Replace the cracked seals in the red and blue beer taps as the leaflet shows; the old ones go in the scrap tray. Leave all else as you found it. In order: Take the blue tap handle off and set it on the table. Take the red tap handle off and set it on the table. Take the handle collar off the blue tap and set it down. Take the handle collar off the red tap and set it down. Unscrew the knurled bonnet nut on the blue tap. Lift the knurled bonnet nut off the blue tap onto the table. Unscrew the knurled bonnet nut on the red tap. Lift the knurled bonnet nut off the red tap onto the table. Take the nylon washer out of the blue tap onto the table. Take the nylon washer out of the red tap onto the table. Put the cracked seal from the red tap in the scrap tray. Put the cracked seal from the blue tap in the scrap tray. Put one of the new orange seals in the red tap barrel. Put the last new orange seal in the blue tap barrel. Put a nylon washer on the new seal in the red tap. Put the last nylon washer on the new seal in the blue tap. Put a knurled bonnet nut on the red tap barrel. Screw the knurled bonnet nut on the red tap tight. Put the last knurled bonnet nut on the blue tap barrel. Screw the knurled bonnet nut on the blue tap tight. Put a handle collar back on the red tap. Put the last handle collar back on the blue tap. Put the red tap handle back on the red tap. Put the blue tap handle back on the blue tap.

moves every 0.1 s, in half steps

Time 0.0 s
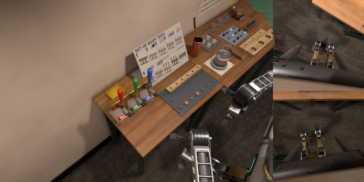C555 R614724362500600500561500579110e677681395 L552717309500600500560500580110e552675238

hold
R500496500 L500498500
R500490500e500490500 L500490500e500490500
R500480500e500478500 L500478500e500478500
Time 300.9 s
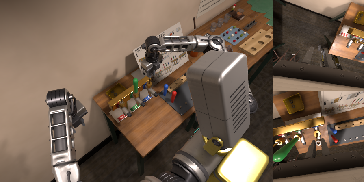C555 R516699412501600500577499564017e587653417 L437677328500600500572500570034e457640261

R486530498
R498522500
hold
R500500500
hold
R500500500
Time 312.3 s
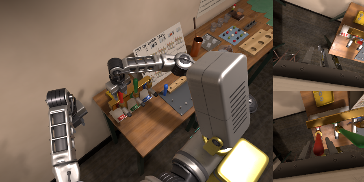C555 R475699380500600500577500564046e546654390 L437677328500600500572500570034e457641261

R500490500
R500476500
R502452500
R508426501
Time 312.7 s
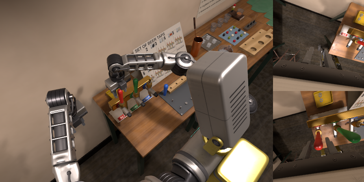C555 R476692380500600500577500564046e546651389 L437677328500600500572500570034e457641261

R519412507
R536416516
R554438530e546462536
R570466542e565472558
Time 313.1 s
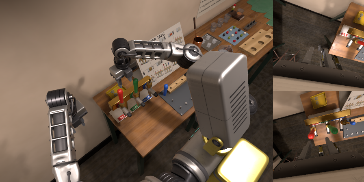C555 R485676384500600500577500564046e552642391 L437677328500600500572500570034e457641261

R581496550e577492572
R584518553
R582536555
R578548554
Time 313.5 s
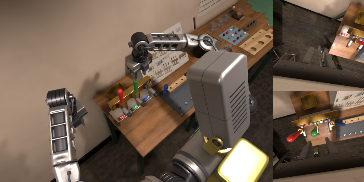C555 R502681396500600500577500564046e569643407 L437677328500600500572500570034e457641261

R574556551
R573560549
R571564549
R567568546
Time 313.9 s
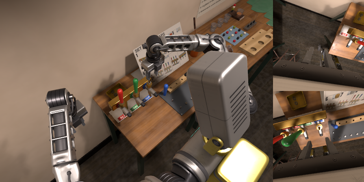C555 R518694406500600500577500564046e586651417 L437677328500600500572500570034e457641261

R563572545
R560576543
R558578540
R556580540
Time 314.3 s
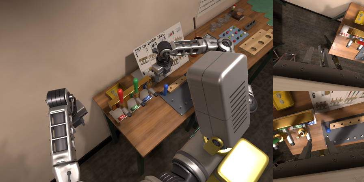C555 R530709414500600500577500564046e601660421 L437677328500600500572500570034e457641261

R552582537e558530504
R547586532
R536576527
R524560516
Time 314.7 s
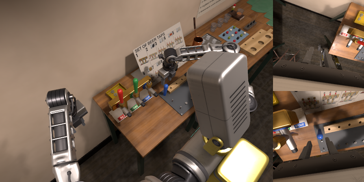C555 R540726421500600500577500564046e611667421 L437677328500600500572500570034e457641261

R511536508
R504516501
hold
hold
hold
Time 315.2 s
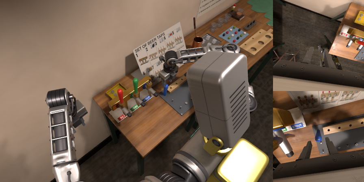C555 R541731422500600500577500564046e613669421 L437677328500600500572500570034e457641261

R498514500
R498532500
R500546500
R500552500
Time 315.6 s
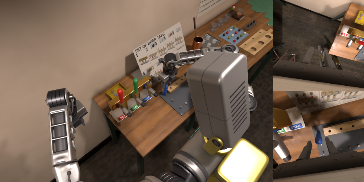C555 R541737422501600500577500564046e612671421 L437677328500600500572500570034e457641261

R500552500
R500546500
R500534500
R500520500
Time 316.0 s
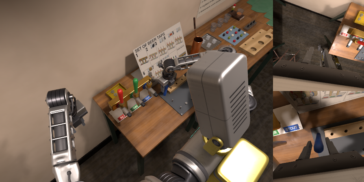C555 R541747422501600500577500564046e611675421 L437677328500600500572500570034e457641261

R500508500
hold
hold
R500500500500500500460
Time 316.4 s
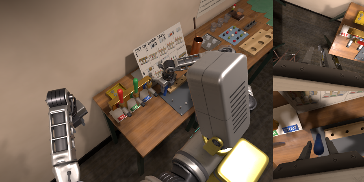C555 R541748422500600500577500564046e611675421 L437677328500600500572500570034e457641261

R500500500500500500460
R500500500500500500460
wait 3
R500490500
R500476500
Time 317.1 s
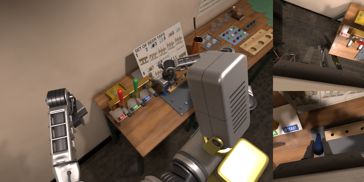C555 R541748422501600500577500564026e611675421 L437677328500600500572500570034e457641261

R498450500
R494422499e506466501
R487406496e496458499
R477400494
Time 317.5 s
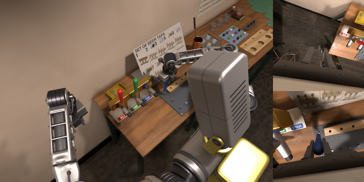C555 R540732422500600500577500564026e611669421 L437677328500600500572500570034e457641261

R469400491
R465400490
R468402488
R469400489
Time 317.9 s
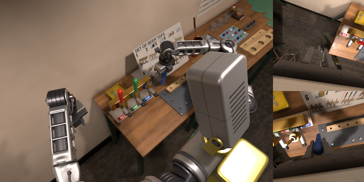C555 R533711420500600500577500564026e605661421 L437677328500600500572500570034e457641261

R468400486
R466402484e462448487
R459412481e452450484
R449430479
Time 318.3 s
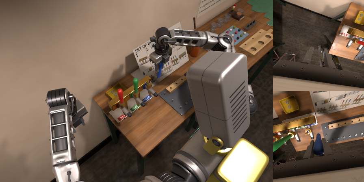C555 R525690416500600500577500564026e595651418 L437677328500600500572500570034e457641261

R443458478
R445488480
R460514487
R481530495
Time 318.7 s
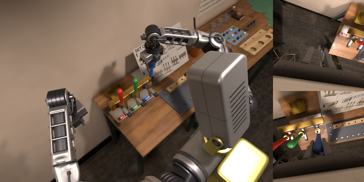C555 R514686412501600500577500564026e584648415 L437677328500600500572500570034e457641261

R494526499
R500514500
hold
hold
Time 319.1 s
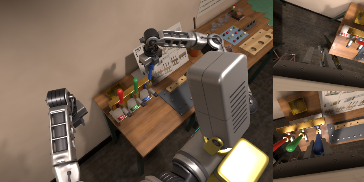C555 R513689412500600500577500564026e584650416 L437677328500600500572500570034e457641261

hold
R500500500
R498502500
R498508498
R498514498
R500520500
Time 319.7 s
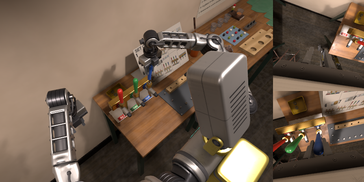C555 R513691412500600500577500564026e583650416 L437677328500600500572500570034e457641261

R502524502
R502530502
R502538502
R502538500
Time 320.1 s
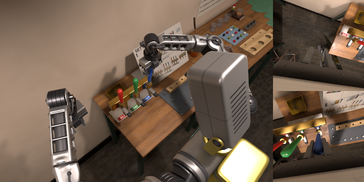C555 R513695412500600500577500564026e584653417 L437677327500600500572500570034e457641261

R502532500
R502526500
R502526502
R502526502
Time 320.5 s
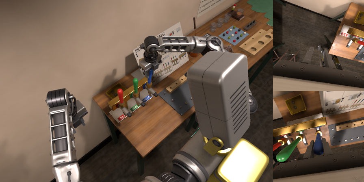C555 R513699412500600500577500564026e585654417 L437677327500600500572500570034e457641261

R502530502
hold
hold
R502524500
R502516500
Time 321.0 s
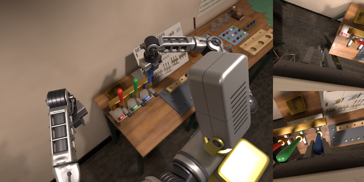C555 R513699412499600500577500564026e585655417 L437677327500600500572500570034e457641261

R502510500498498498500
R502504500
R502502500
hold
hold
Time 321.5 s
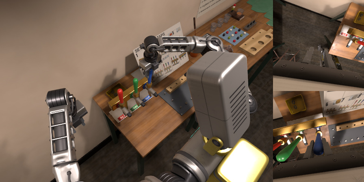C555 R513699412499600500576501565026e585655417 L437677328500600500572500570034e457641261

R502502500500500498524
hold
hold
hold
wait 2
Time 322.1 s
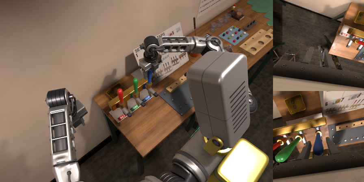C555 R514699412500600500576500565050e585655417 L437677328500600500572500570034e457641261

R500490500
R500474500
R502454498
R507436497
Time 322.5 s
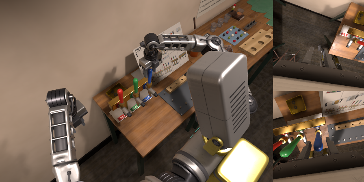C555 R514694412500600500576500565050e584652416 L437677328500600500572500570034e457641261

R516434489
R534446479e527470499
R551464472e546472502
R565480466e560472502
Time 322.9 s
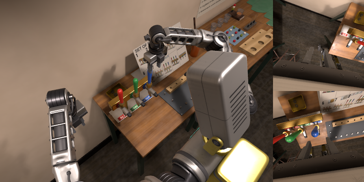C555 R519683409500600500576500565050e590646416 L437677328500600500572500570034e457641261

R570492461e564486505
R570496459e562498507
R563500464e554502505
R548500472e540500501
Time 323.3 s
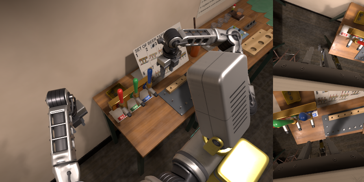C555 R535681400500600500576500565050e603644417 L437677328500600500572500570034e457641261

R530500481
hold
R502500498
hold
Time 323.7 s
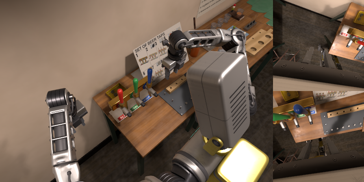C555 R539681397500600500576500565050e606644417 L437677328500600500572500570034e457641261

hold
hold
hold
hold
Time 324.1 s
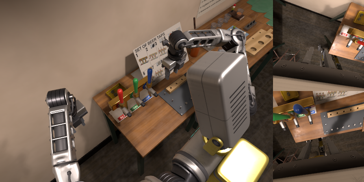C555 R539681397500600500576500565050e606644417 L437677328500600500572500570034e457641261

hold
hold
hold
hold
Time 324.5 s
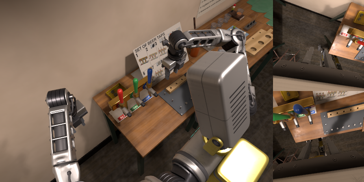C555 R539681397500600500576500565050e606644417 L437677328500600500572500570034e457641261

done
